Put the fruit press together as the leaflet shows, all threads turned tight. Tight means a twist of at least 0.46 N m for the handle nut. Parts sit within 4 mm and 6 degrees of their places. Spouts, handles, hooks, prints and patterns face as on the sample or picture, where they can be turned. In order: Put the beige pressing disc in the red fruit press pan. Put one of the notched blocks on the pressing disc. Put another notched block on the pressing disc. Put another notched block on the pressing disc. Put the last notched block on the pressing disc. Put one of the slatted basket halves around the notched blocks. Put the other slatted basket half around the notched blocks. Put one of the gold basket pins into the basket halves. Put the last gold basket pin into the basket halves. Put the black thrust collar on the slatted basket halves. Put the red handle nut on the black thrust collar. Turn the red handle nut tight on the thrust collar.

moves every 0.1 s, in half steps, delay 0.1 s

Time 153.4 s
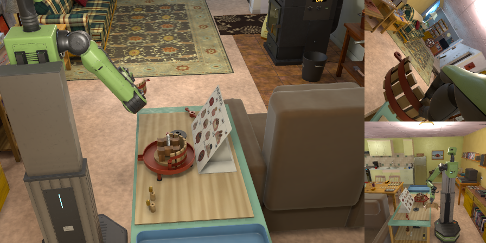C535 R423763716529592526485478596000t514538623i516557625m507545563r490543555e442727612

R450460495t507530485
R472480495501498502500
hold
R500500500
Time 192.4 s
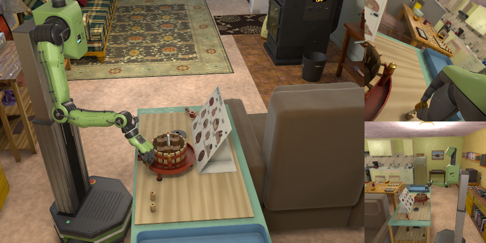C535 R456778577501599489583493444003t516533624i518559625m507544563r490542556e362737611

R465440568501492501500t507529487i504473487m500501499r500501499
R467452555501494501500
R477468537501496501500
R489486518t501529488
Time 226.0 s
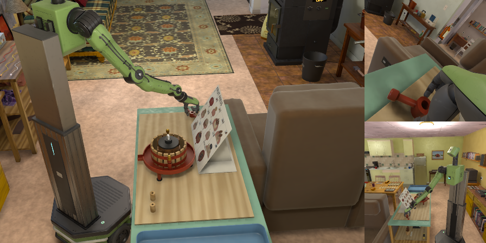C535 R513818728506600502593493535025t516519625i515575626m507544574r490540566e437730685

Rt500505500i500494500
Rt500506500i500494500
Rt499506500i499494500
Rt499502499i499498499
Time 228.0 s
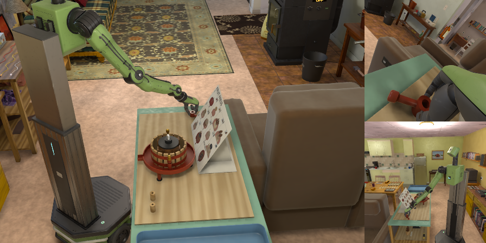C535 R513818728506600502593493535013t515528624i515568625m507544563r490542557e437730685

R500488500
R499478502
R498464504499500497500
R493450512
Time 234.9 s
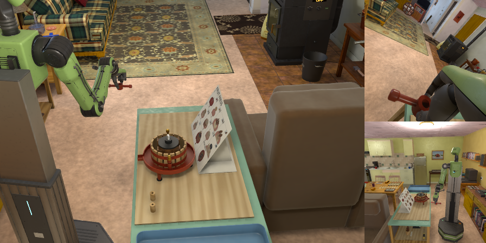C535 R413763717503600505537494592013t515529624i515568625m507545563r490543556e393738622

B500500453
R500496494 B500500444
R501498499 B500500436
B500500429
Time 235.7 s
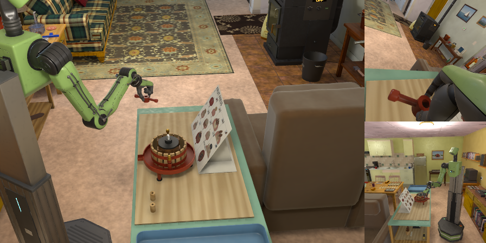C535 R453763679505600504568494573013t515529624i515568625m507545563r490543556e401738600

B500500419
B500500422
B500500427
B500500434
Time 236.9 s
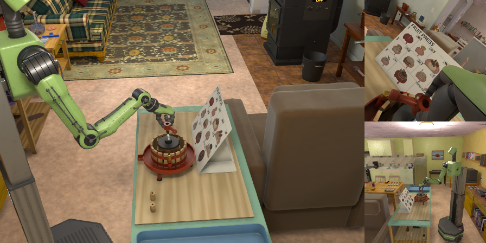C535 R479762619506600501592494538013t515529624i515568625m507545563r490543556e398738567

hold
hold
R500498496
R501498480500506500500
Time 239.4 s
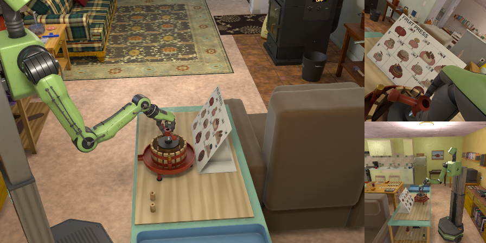C535 R480767613505600504596494528013t515529624i515568625m507545563r490543556e397739562

R500508500
R500510500
R498508502
R498506502t508540481
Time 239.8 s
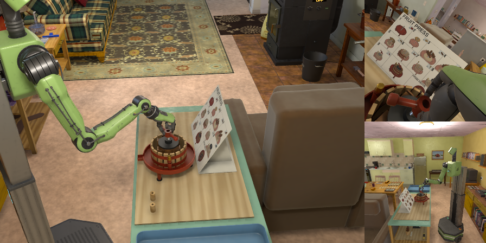C535 R480769614505600504596494529013t513528624i516568625m507545563r490543556e396739562

hold
hold
R500496500
R500492500
hold
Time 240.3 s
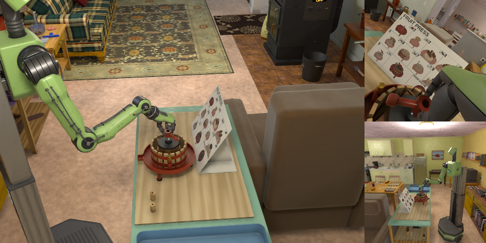C535 R480769614505600504596494529013t513529624i516568625m507545563r490543556e396739562

hold
R498494500t506531488i505464484
Rt502511498i501487497
Rt500499500i500501500
Rt500499499i500503500
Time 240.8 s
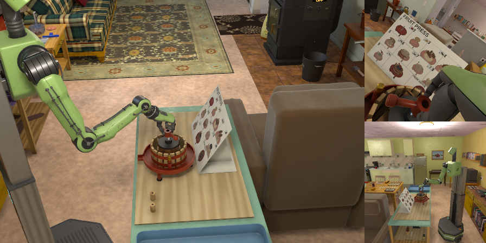C535 R480769614506600504596494529015t513527624i516568625m507545563r490543556e396739562

Rt500498499i500504500
Rt500497500i500504500
Rt501490500i499508500m500499505r500498504
Rt501492500i499506500m500499506r500499505
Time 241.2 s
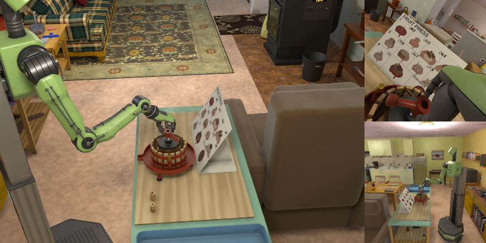C535 R480768614506600504596494529020t513524624i516573625m507545563r490543556e396739562

Rt501495500i499502500m500500506r500499505
Rm499500506r500499505
Rm499499505r500499505
Rt501500500r500499504
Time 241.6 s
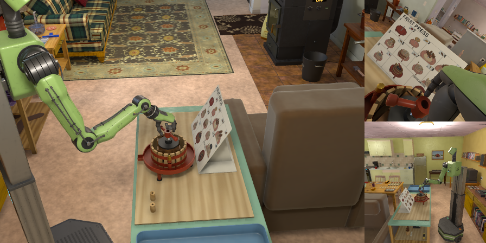C535 R480768614505600504596494529029t514517624i515577625m507544570r490541562e396739562

Rm500500502
hold
hold
R500478500
R502458500498502500500
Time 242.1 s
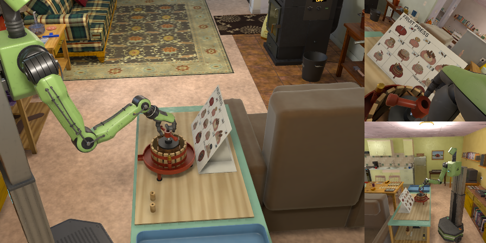C535 R480769614505600504596494529028t515517624i515577625m506544574r490540566e396739562

R518448501500508502500
R534456500502514504500
R546474501504518504500
R546494499506518506500
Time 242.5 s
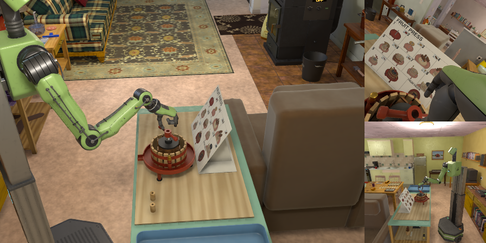C535 R485759614504600504597495522028t515517624i515577625m506544574r490540566e404736565

R530500498
hold
hold
R498500500500500500500
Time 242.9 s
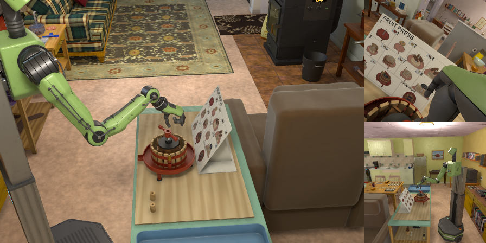C535 R490759614502600506599497515028t515517624i515577625m506544574r490540566e407734566

hold
Rt515508501i500508500m500499504r500500501
Rt542528493i502529496m499509530r500499516
Rt552549477i506551484m497552551r497525548
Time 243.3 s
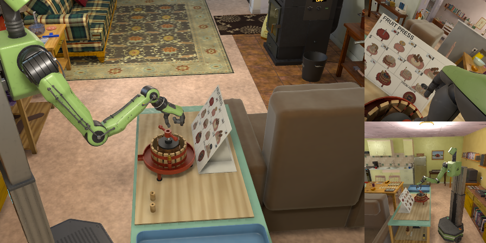C535 R490759614502600506599497515027t518518624i515579625m506543575r490540566e407734566

Rt536563461i509551476m498596531r493577547
Rt503561456i509535477m500594498r493598516
Rt484542469i506517486r496574486
Rt489517488i503505496m501517487
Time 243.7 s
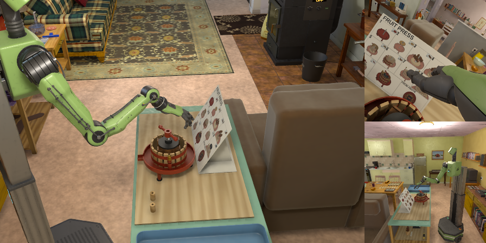C535 R490759614502600506599497515034t573584588i523636604m504631620r484609620e407734566

Rt497500501i498493508m500500499r500510491
Rt497485511i491462526m499463518r500483510
Rt488472513i490431528m500415505r504430514
Rt476460507i494425516m501407470r507404481
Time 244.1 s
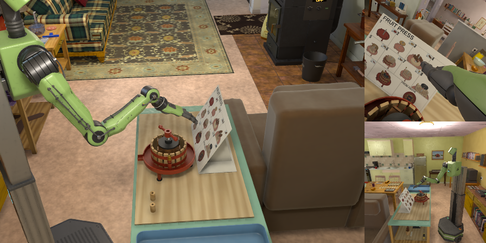C535 R490759614502600506599497515013t557593584i519619618m504624621r483629610e407734566

Rt469458496i500444501m502439453r506427454
Rt477470493r504471453
Rt486486494
Rt496496498i500496499m501499494r500500492
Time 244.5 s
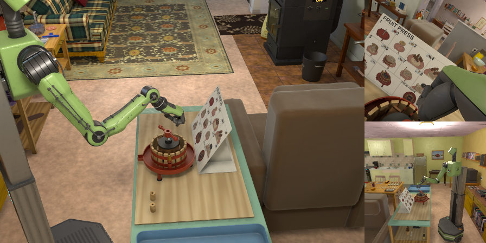C535 R490759614502600506599497515000t528551584i517553626m506544581r490541574e407734566

R500504500t497497499i500496499
R500520498t498498499i500498500m500500497
R500538494t498498499
R499548490
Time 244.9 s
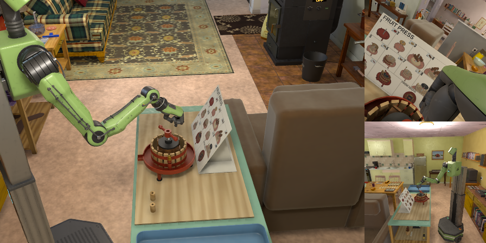C535 R490760613502600506599497515000t522545581i517548625m506543575r490541566e407735566

R495548484
R484536467500506498500
R467520454500508500500
R442508462500504500500
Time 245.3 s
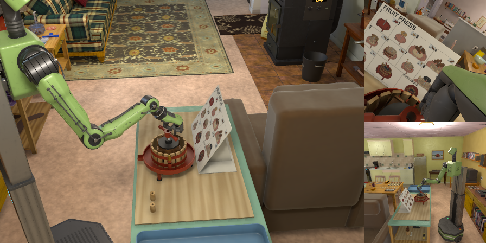C535 R488770610502600506599497514000t521544580i517547624m506543575r490541566e403736561

R425504481500494500500
R425502515500484500500
R439500548500476500500
R469502574500474502500
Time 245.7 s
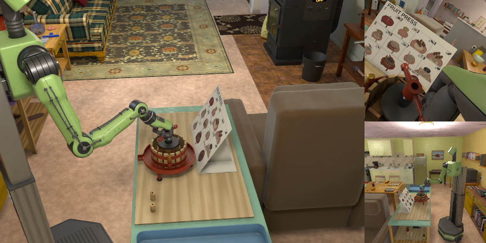C535 R474771607502600506598497519000t521544580i517549625m506543575r490541566e390740556

R505502582500478502500
R544502569
R567502544502500500500
R578502505500510500500i500502501
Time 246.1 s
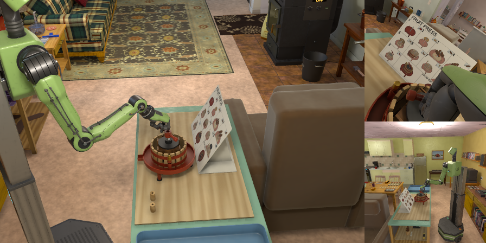C535 R475771620500600506595498531000t521544580i518545624m506543575r490541566e393740566

R572502469500518498500
R546502437500524498500
R513502421500524500500i499505502
R475502424498518500500
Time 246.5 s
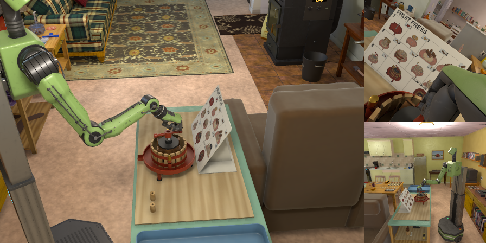C535 R488772614501600507598497518000t521544580i518546624m506543575r490541566e403736563

R446500440i499503501
R425502475500496500500
R421502511500486500500
R437502548500478500500
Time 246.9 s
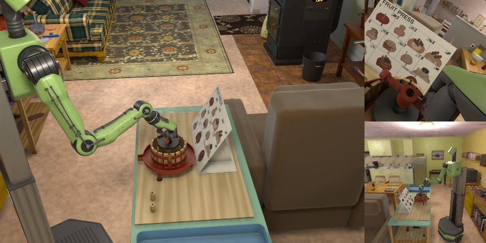C535 R477772605502600506599497515000t521544580i516553626m506543575r490541566e393740554

R465502572500474500500
R505502580500478500500i500496499
R539502573500486500500i500496499
R565500544500498500500i500497499
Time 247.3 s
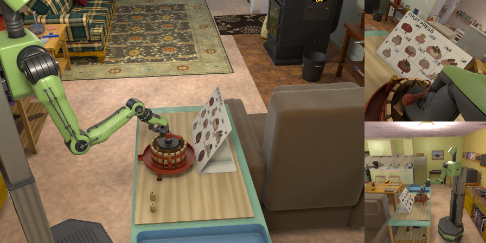C535 R473772618501600506595497531000t521544580i517548625m506543575r490541566e393740566

R579502511500510500500
R570502470500520500500i499502501
R550502439500524500500
R515502421500524498500i499504501
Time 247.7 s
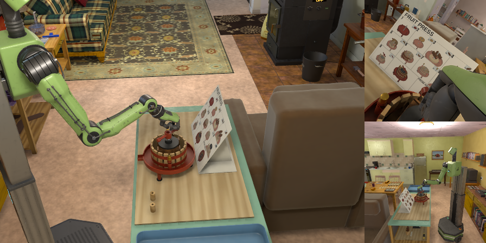C535 R487773618501600506597498523000t521544580i518545624m506543575r490541566e403736566

R479502420500518498500
R444502442i499503501
R424502471498498500500i499503501
R423502511498486502500i499503501
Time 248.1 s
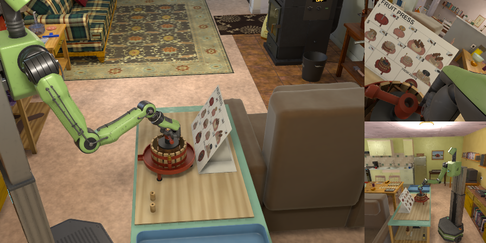C535 R484773606503600507599497513000t521544580i517548624m506543575r490541566e398738557

R435500540500478500500i500499500
R460500537500484500500
hold
Ri500498499
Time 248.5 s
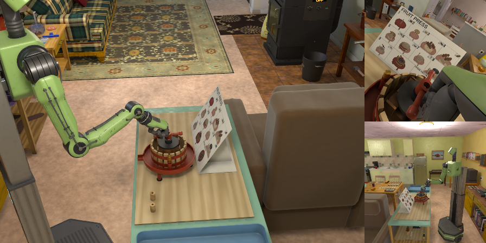C535 R471773609502600506597497524000t521544580i517551625m506543575r490541566e389741556

hold
R500500502i500498499
R500500504500500500500i500497499
R503500522500496500500
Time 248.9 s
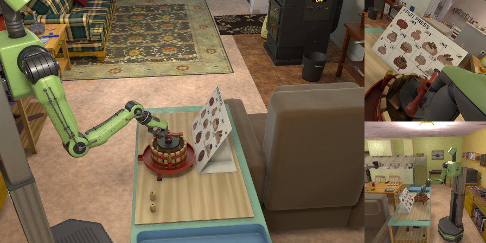C535 R471773610501600506597497524000t521544580i517548624m506543575r490541566e389741557

R509502553500486500500
R526502568500486500500
R554502562500492500500i500498500
R572502531500504500500
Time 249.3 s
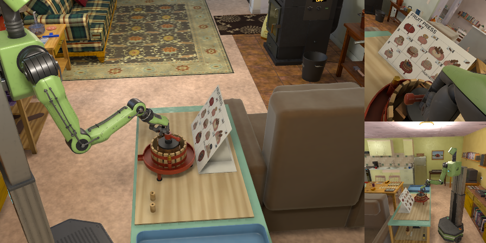C535 R473774618501600507595497531000t521544580i518544623m506543575r490541566e391741564

R579502491500514500500i499503501
R563502454500520500500i499505502
R537502426500524498500
R499502420500522498500i499503501
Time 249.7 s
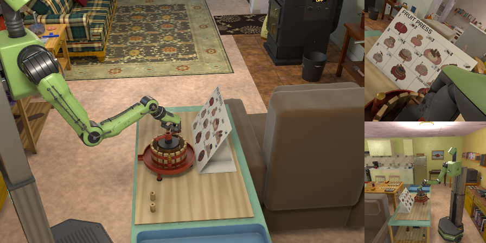C535 R487774618501600506597498524000t521544580i518544623m506543575r490541566e402737568

R463500427500514498500i499504501
R435500454498504500500
R419502489500492500500
R426502527500482500500i499502501
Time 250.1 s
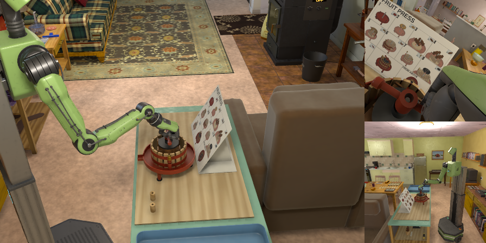C535 R480774604502600506599497514000t521544580i517549625m506543575r490541566e393739554

R446502559500476502500i500501500
R481502577500476502500
R515502585500480500500
R547502573500488500500i499503501
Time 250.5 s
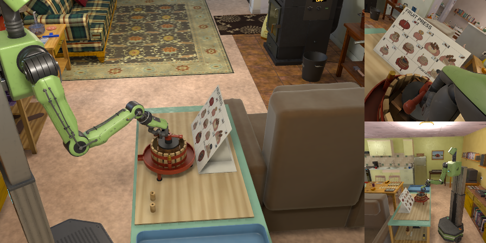C535 R471775613501600507596497528000t521544580i517550625m506543575r490541566e389741560

R569502549500498500500i499504501
R579502515500508500500i499503501
R581502481500516500500
R567500452500520500500i499503501
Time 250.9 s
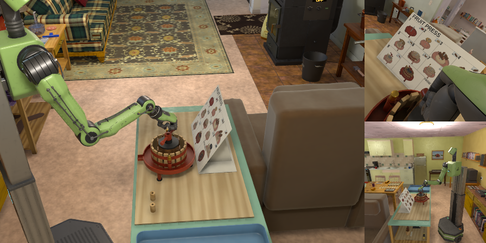C535 R483775624500600507595497531000t521544580i517549624m506543575r490541566e400737571

R548500433500524498500i499502501
R525502429500522498500
R506502436500518500500i500501500
R490502445498514500500i500498499
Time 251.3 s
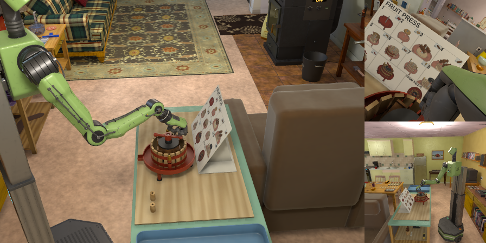C535 R494775613502600506599497516000t521544580i517550625m506543575r490541566e407735565

R479500453498510500500i500497499
R474500462500508500500i499501500
R478500474i499500500
R483500485500502500500i500499499
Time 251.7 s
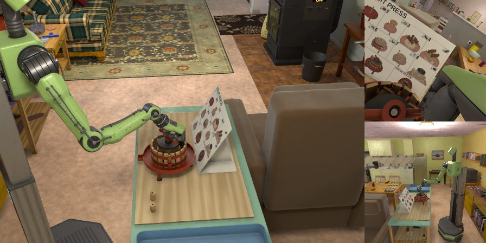C535 R491776603503600506600497507000t521544580i517549625m506543575r490541566e403736557

R485498489i501496498
R483500491
R483498491500500500500i500501500
R480498493i499500500
